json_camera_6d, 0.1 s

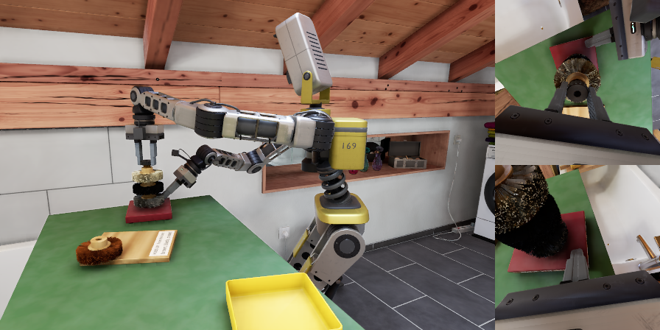R -298 108 1122, -69 70 -17, -40 -19 90, 0. L -330 -12 1017, 0 98 20, 98 4 -17, 36. Base. Camera 374, 0 -98 -20
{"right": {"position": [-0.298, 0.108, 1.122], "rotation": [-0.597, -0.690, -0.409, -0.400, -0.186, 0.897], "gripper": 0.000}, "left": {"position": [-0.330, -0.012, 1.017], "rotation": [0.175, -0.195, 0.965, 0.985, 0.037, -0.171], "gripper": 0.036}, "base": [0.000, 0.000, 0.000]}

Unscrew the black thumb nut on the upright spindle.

{"right": {"position": [-0.298, 0.114, 1.125], "rotation": [-0.610, -0.677, -0.412, -0.399, -0.188, 0.898], "gripper": 0.000}, "left": {"position": [-0.330, -0.010, 1.016], "rotation": [-0.316, -0.198, 0.928, 0.949, -0.063, 0.310], "gripper": 0.027}, "base": [0.000, 0.000, 0.000]}
